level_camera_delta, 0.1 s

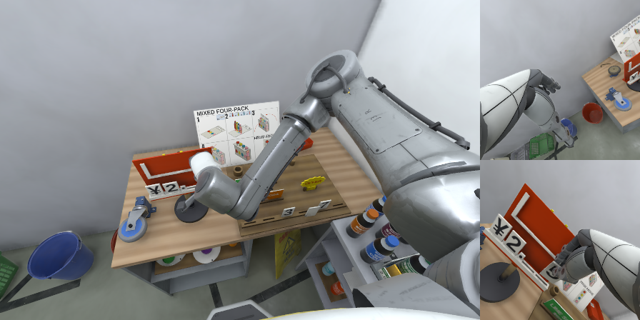R -116 508 387, -3 93 36, -43 -34 84, 0, tips 17 41 134, 24 57 136, 7 56 135, -11 53 132. L -591 196 167, 0 100 0, 21 0 -98, 104, tips 9 10 133, 25 -112 135, 7 -113 135, -11 -113 131. Base. Head -12 48. Camera 1609, 0 75 67, 100 0 0

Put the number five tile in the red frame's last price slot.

R499508508501503499501t500517494i498489496m500498499r500497499 L502499500 B500500500
